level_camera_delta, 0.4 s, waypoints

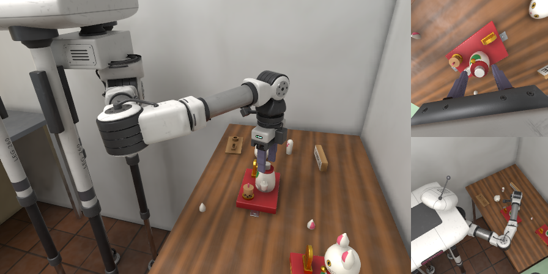R 157 421 628, 1 100 0, 61 0 79, 55. Base. Camera 531, -2 47 88, 100 4 0

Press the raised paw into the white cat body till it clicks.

R521467534500500500491 B500500500
